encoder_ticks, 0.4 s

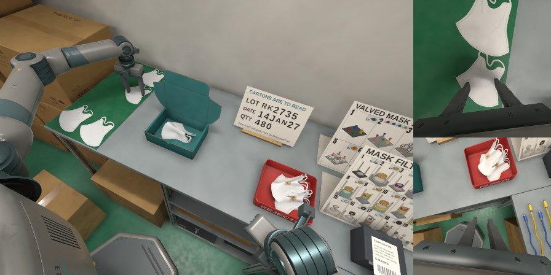R joints 108 59 -96 130 95 -79 67, 500 -246 161, 20 15 -97, 9 -99 -14, 31. L joints 77 73 -79 74 86 -87 42, 567 663 15, 1 1 -100, 65 -76 0, 71. Torso joints 659. Base. Camera 296 -205 750, 42 43 -80, 77 -63 7
3274,2725,959,3532,3129,1146,2813,31,2922,2873,1145,2894,3031,1062,2526,71,659,0,0,2048

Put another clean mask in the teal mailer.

3275,2723,959,3531,3131,1145,2813,31,2914,2878,1143,2908,3031,1072,2535,52,658,0,0,2048
